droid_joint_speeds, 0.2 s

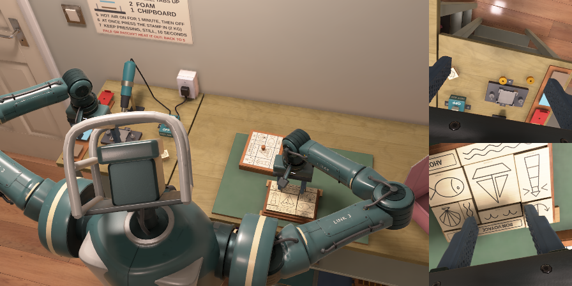R joints 96 57 -106 113 -91 78 -125, 419 -246 61, 0 0 -100, -1 100 0, 56. L joints -14 120 27 122 120 -83 41, 343 309 238, 0 0 -100, 0 100 0, 110. Torso joints 243. Base. Camera -354 -290 1183, 61 22 -77, 27 -96 -6

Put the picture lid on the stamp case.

[0.12, -0.17, 0.13, -0.16, 0.20, 0.17, -0.02, 0.49, 0.00, 0.00, 0.00, 0.00, 0.00, 0.00, 0.00, 0.00, 0.000, 0.000, 0.000, 0.00]
